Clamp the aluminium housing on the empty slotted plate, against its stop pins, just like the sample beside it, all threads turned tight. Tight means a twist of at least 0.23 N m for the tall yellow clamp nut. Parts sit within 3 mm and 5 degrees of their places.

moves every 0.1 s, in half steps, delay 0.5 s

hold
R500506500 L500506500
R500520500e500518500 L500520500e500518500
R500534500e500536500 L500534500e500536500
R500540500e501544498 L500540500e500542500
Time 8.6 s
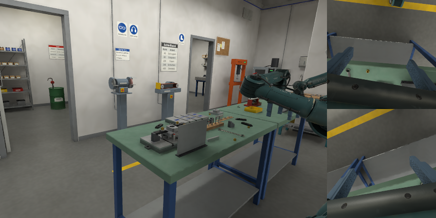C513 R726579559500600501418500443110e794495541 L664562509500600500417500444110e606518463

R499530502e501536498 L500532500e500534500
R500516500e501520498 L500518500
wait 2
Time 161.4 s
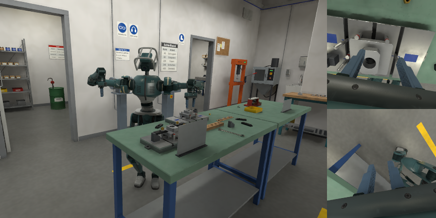C513 R371570667500600500481500598026e330543722 L567589659501600499418500442066e598546729

B500509483
hold
hold
hold
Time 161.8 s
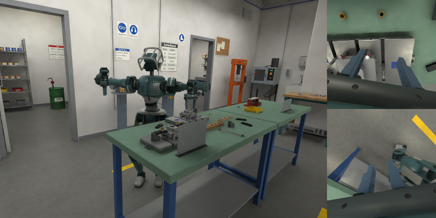C513 R373570683500600500497500600026e341543744 L565589641500600499410500457066e607546704

hold
hold
hold
L499500497500498500486
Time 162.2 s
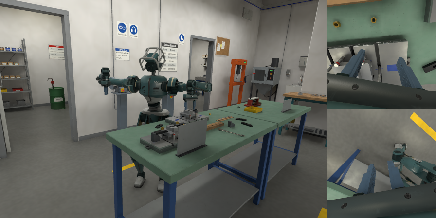C513 R373570687500600500502500600026e346543752 L564589637500600499408500461066e609546695

L505506484502488501500
L511512464503476499500
L517520442504462501500
L521526425506450502500
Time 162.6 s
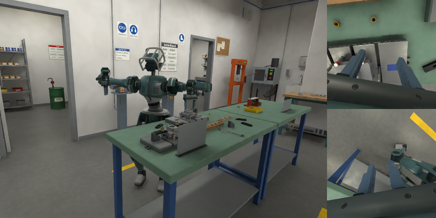C513 R373570687500600500502500600026e346543751 L563589637500600499408500461066e609546696

L525528418507442500500
L527530415508440498500
L526530414507440497500
L526530414507442497500
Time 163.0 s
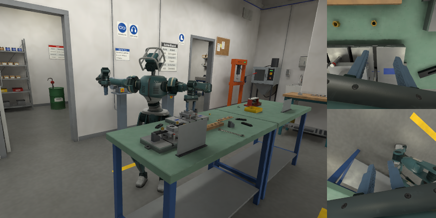C513 R373570687500600500502500600026e346543751 L565590634500600500412501453052e608547693

L526528414508442496500
L526528414508440496500
L524528413507442493500
L523528417507446493500
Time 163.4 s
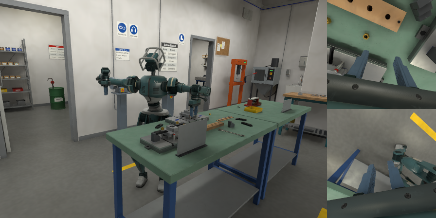C513 R373570687500600500502500600026e346543751 L570597615499600507441505419052e603554679

L518522436504456493500
L514514454502468494500
L508506477499484497500
hold
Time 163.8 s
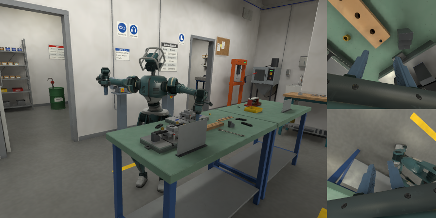C513 R373570687500600500502500600026e346543751 L575603596498599512481512403052e593560664

L501500498
hold
hold
L507520504498498499500
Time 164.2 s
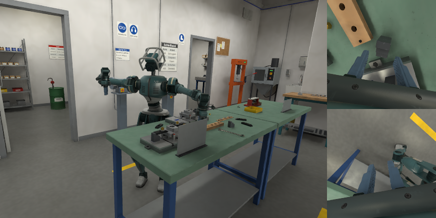C513 R373570687500600500502500600026e346543751 L578607584498599515509515402052e579560651

L512540508498496499500
L509552508
L503550507
L498532506
L499512502
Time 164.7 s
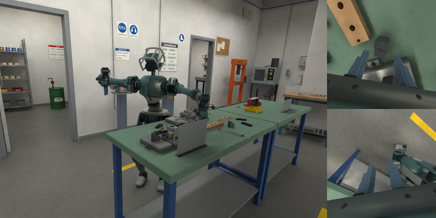C513 R373570687500600500502500600026e346543751 L578607584498599515510515402052e578559650

hold
L500500500500500500460
L500500500500500500460
L500500500500500500460
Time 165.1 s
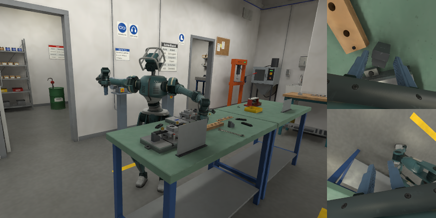C513 R373570687500600500502500600026e346543751 L580616585499599514512514402052e580564653

L500498500500500500460
hold
hold
hold
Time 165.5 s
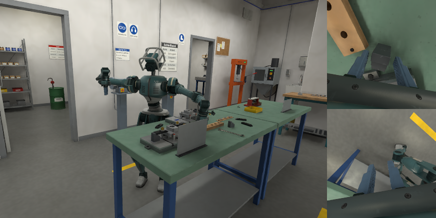C513 R373570687500600500502500600026e346543751 L580619586499599514512514402052e580564653

hold
L502478501
L499452502
L489418502500504500500
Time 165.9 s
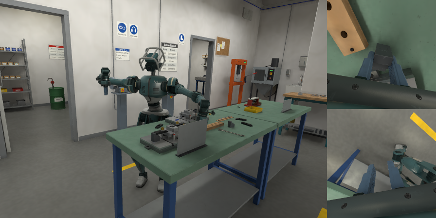C513 R373570687500600500502500600026e346543751 L580618586499599514512514402030e580564653

L474400507499508502500
L448410514498518503500
L422432520499528504500e508478505
L404448526499534504500e506474502
L399454527499536504500e503466499
L398460528499536504500e497460493
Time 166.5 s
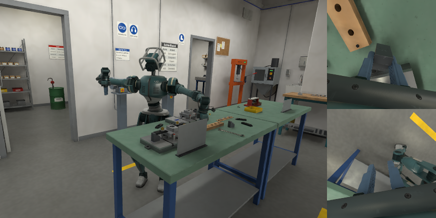C513 R373570687500600500502500600026e346543751 L579610586499599514511515402030e581561653

Re500502500 L396460527501536506500e488458490
L399460527501534506500e479462484
L405462524499532504500e478464486
L423470519499526504500e478472486
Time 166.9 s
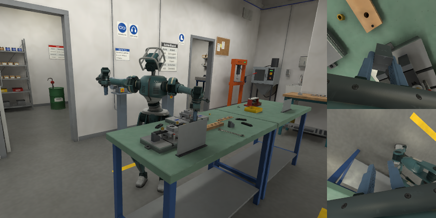C513 R373570687500600500502500600026e346543751 L565595590499599514493514401030e582556654

L445478514499518504500e483480489
L471488507501510503500e490490493
Le495494497
hold
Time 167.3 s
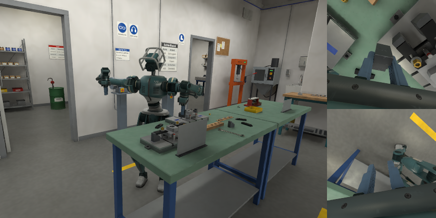C513 R373571687500600500502500600026e346543751 L543587596499599514467513406030e580548652

hold
hold
B496502498
B488505494
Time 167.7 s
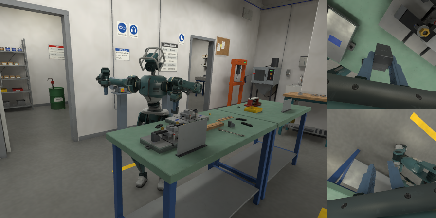C513 R373570687500600500502500600026e346543751 L531582599499599514454512412030e577543650

B478510490
B470514486
B462518482
B455521479
B449524476
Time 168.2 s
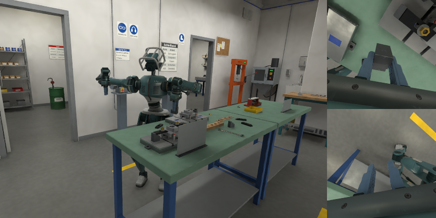C513 R373571687500600500502500600026e346543752 L531583599499599514454512412030e577543650

B444527473
B441529471
B438530470
B437530470
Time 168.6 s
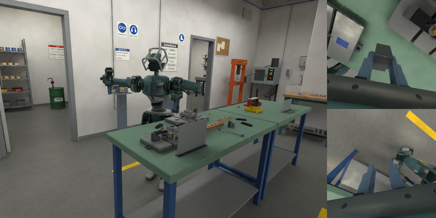C513 R378571699500600500505500600026e355543767 L534582606499599514451512414030e582543656

B437530470
B438530470
B440529471
B444527473
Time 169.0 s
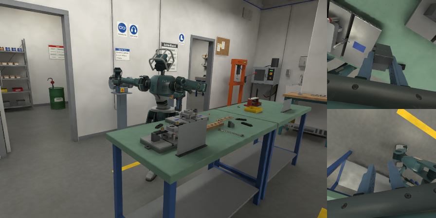C513 R394571729500600500514500599026e375543796 L541582623501599514444512418030e592543668

B448525475
B454522478
B461518481
B469515485
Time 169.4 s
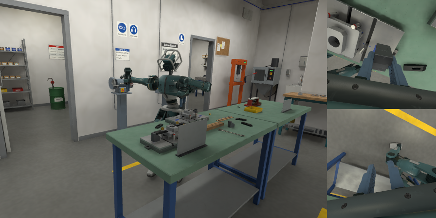C513 R411570756500600500521500598026e400543828 L549582639502599514437512423030e605543681

B477511489
B486507493
B494502497
hold
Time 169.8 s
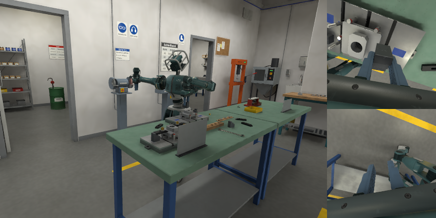C513 R431570783500600500530500595026e423543853 L559582655503599514431512429030e616543690

hold
hold
hold
hold
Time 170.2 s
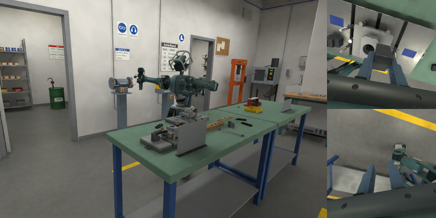C513 R441570794500600500533500594026e435543863 L563582661503599514429512431030e622543694

hold
L491500496499516502500
L479502491498536506500
L465506484497560508500
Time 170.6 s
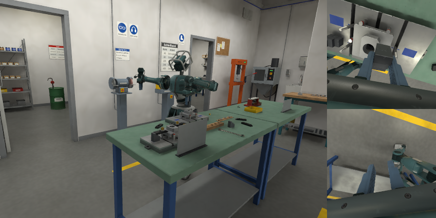C513 R440571794500600500533500594026e435543864 L563582661503599514429512431030e622543694

L458508480495576511500
L452510478493584510500
L452510478493588510500
L450510477495588508500
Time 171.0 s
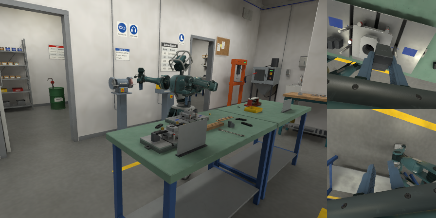C513 R440570794500600500533500594026e435543864 L562583661503599513426512434030e621543694

L450510477495588508500
L451514480493588507500
L454522479491586506500
L462546482493570503500
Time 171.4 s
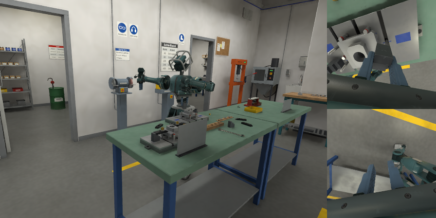C513 R440570794500600500533500594026e435543864 L553585656503600509401504487030e614544693

L471566486496552502500
L486568493497530501500
L495554497
L500526500500502500500
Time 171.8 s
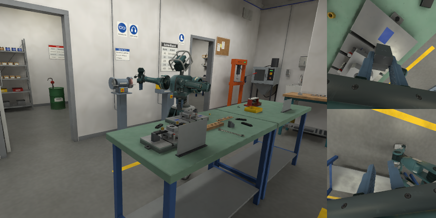C513 R440570794500600500533500594026e435543864 L542589652501600503413499549030e604545692

L499506502
L499496502
hold
L502498501
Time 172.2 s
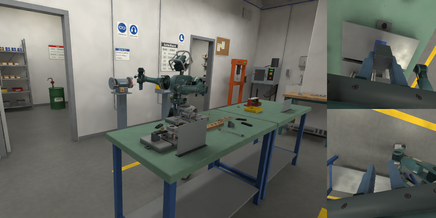C513 R440571794500600500533500594026e435543864 L537602649501600501433500575030e599550691

L506508499497500501500
L508520498
L507524500
L504518501
L502508501
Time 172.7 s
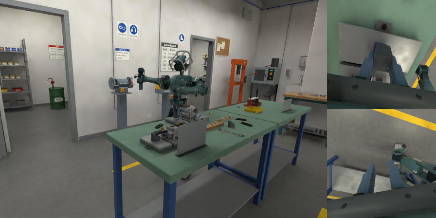C513 R440571794500600500533500594026e435543864 L537605649500600501434500575030e599552691

hold
hold
L500502500500500500514
hold
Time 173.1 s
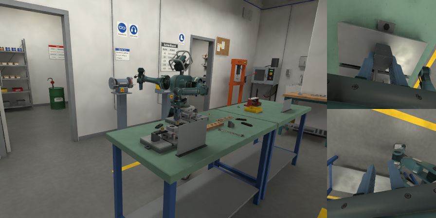C513 R440570794500600500533500594026e435543864 L538609649500600500434500575030e600554691

hold
hold
hold
hold
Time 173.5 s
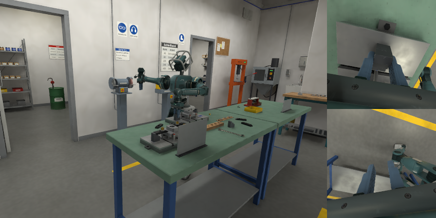C513 R440570794500600500533500594026e435543864 L539610649500600500434500575030e601554691

L500476500
L502448501
L512422500498492499500
L526420500500482500508
L552444498500464500500
